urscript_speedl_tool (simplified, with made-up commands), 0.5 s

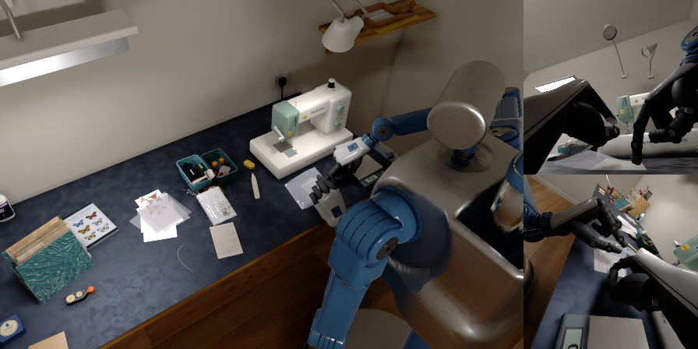R 380 1321 1313, -7 100 -1, -97 -7 -24, 0, tips 46 110 134, 41 156 172, 8 57 91, -14 53 84, -31 54 77. L 271 1248 1232, -36 7 93, 34 94 6, 0, tips 20 -50 177, 24 -74 179, 9 -62 93, -14 -59 82, -31 -59 74. Camera 1328, 2 70 71, 100 -3 0

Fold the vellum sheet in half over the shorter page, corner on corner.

right: speedl(in_tool([0.000, 0.000, 0.000, 0.00, 0.00, 0.00]), a=5)
right: rq_move(255)
right: set_thumb([0.000, 0.000, 0.000])
right: set_index([0.000, 0.000, 0.000])
right: set_middle([0.000, 0.000, 0.000])
right: set_ring([0.000, 0.000, 0.000])
right: set_little([0.000, 0.000, 0.000])
left: speedl(in_tool([-0.015, -0.004, -0.004, -0.03, -0.05, 0.07]), a=5)
left: rq_move(129)
left: set_thumb([-0.001, 0.049, -0.002])
left: set_index([-0.001, -0.048, -0.007])
left: set_middle([0.000, -0.001, 0.014])
left: set_ring([0.000, 0.002, 0.014])
left: set_little([0.000, 0.006, 0.016])
